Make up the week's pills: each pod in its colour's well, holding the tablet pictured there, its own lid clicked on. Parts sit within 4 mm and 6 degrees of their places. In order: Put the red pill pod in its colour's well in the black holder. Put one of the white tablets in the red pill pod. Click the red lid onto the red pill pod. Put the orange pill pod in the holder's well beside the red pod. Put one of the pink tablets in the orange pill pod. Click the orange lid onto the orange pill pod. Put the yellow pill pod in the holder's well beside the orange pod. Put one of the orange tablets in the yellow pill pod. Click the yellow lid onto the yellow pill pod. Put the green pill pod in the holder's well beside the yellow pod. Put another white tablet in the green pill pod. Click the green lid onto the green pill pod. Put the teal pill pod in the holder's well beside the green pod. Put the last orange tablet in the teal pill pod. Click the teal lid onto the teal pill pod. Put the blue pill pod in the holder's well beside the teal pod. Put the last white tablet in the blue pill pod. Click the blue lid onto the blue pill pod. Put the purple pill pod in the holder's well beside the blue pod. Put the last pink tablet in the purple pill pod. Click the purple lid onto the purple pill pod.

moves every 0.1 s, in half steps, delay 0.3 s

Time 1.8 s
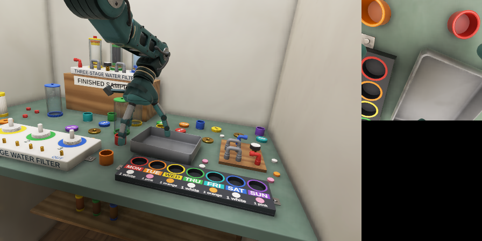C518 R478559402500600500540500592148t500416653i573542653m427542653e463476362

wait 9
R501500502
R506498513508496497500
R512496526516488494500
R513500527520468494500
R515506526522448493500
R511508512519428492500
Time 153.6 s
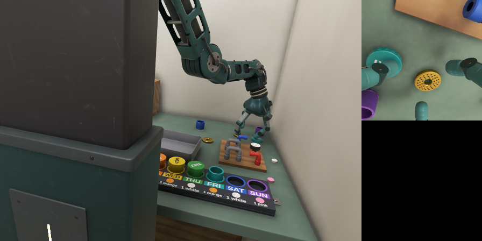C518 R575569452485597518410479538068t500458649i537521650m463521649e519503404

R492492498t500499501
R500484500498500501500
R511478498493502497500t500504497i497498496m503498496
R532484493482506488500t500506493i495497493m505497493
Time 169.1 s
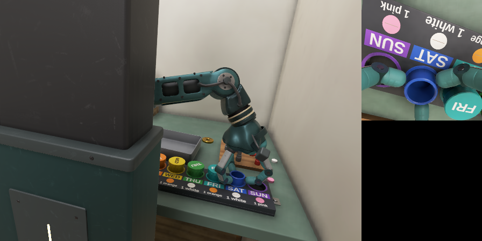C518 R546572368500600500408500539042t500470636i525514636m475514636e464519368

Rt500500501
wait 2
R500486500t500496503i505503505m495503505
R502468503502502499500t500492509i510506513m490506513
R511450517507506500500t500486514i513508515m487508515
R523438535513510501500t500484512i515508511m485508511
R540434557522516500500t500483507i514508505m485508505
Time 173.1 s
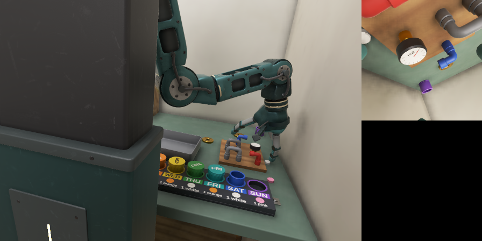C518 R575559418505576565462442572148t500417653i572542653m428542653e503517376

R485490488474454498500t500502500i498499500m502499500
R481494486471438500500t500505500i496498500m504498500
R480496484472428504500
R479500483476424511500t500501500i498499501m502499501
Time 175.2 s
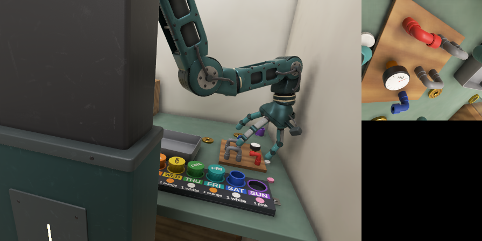C518 R566562410452587512415450518139t500423652i568539652m432539652e517511383

R492506474
R491506468t500495499
R490508463
R490508463
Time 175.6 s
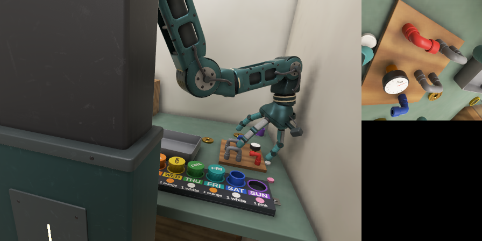C518 R565562408453587512414452518139t500424653i568539652m432539652e516512383

R489508462501500504500t500495499
R489508462
R488506464t500495499
R489506466
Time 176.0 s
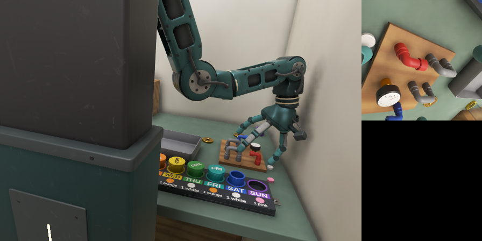C518 R564562400453588512414452518140t500423653i568539652m432539652e514513380

R490508471
R492506477
R494498487
R497490495
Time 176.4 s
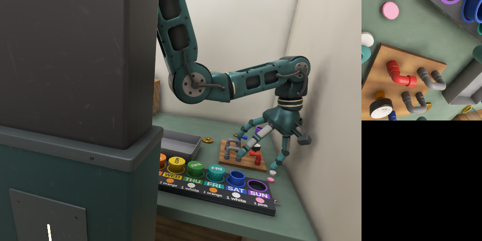C518 R563562393454588512414452518141t500421652i568539652m432539652e511514376

R499480496498504504500
R499472488494510499500t500504500i497498500m503498500
R501472473486524493500t500511500i492496500m508496500
R501476458475542488500t500514501i489494500m511494500
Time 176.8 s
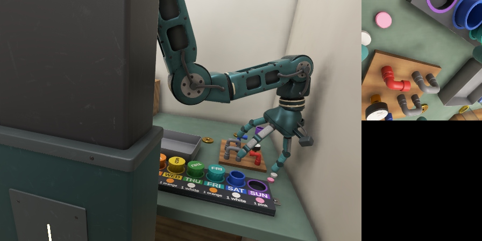C518 R562560391452587512415451518143t500418652i568539652m432539652e510515375

R507482452469558482500t500511500i490494500m510494500
R516488456467566476500t500507500i489494500m510494500
R529500471469568472500t500504500i489494500m511494500
R536514493473564470500t500505500i489494500m511494500
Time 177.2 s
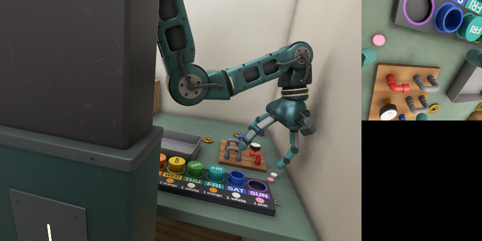C518 R563555384461592511419461544121t500430652i559534652m441534652e509515375

R543538514480554470500t500507500i489494500m511494500
R546558529486544471500t500509500i489494499m511494499
R536566529491530479500t500509500i490494494m510494494
R523562521497516488500t500509500i490494490m510494490
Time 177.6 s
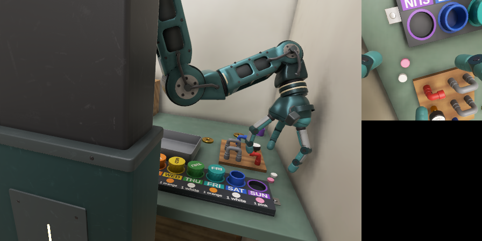C518 R570556379486599504446489584097t500437652i547527652m453527652e507516376

R509548511500506493500t500509500i489494486m511494486
R502534503501502497500t500512496i490494490m510494490
Rt500512492i491495494m510494494
R500504500t500511489i491495498m509495498
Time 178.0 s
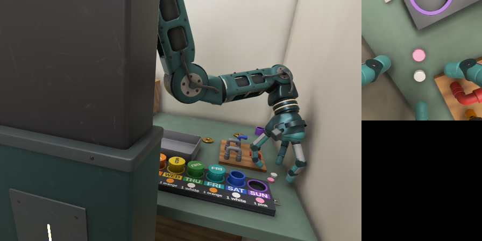C518 R577570384499600500463500593068t500449652i533519645m467519645e508515379

Rt500512488i495497499m505497499
Rt500511492i496498500m504498500
Rt500508496i498499500m502499500
Rt500506499
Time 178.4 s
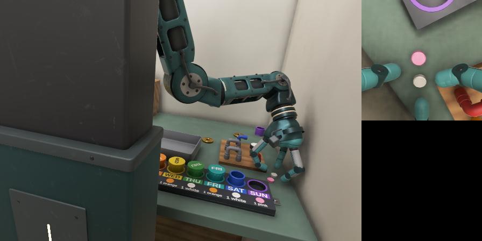C518 R577573384500600500463500593041t500464643i522512637m479512637e508515379

Rt500505500
Rt500502500
R501502502t500503500
R506508501
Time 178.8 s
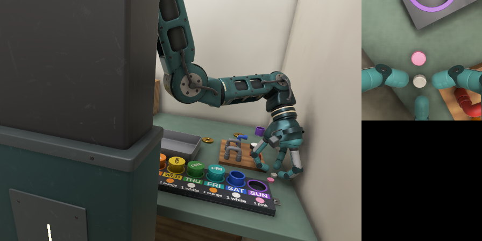C518 R577573384500600500463500593030t500474637i519511637m481511637e508515379

R507512500
R504514499
R500512500t500504500i496498500m504498500
R500510500t500505500m505497500
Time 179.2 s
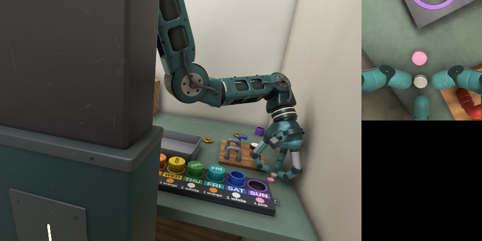C518 R578574384500600500463500593027t500478637i519511637m481511637e509515380

Ri496497500
Rt500504500i495497500m505497500
R500500500t500504500m505497500
Rt500504500i495497500m505497500
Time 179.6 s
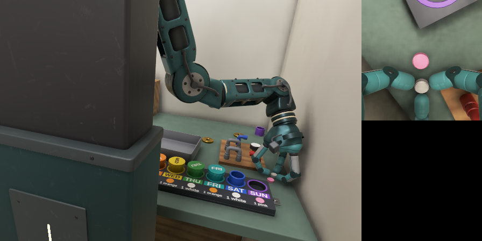C518 R578577384500600500463500593020t500482637i516509637m485509637e509515380

Rt500500498i498499498m502499498
R500500500t500502497i495497496m505497496
R500494500
R500482500t500503498
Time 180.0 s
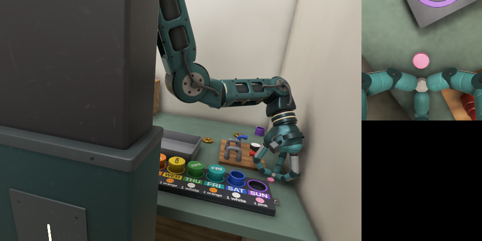C518 R578576384500600500463500593013t500485638i513508638m488507638e509515380

R493466497500496500500t500504498
R483448492500488500500i495497496m505497496
R463438481500474500500t500505497i494496496m506496495
R436440466500454500500
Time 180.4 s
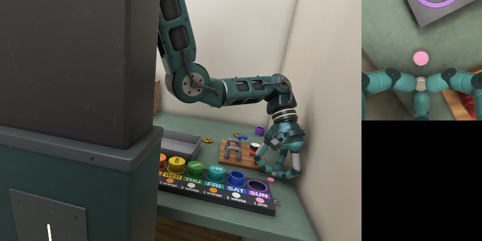C518 R578574384500600500463500593012t500484636i512507636m488507637e509515380

R415454456500438500500t500506496i493495495m507495494
R406476452500432500500
R408498453500436500500
R422512458500448500500
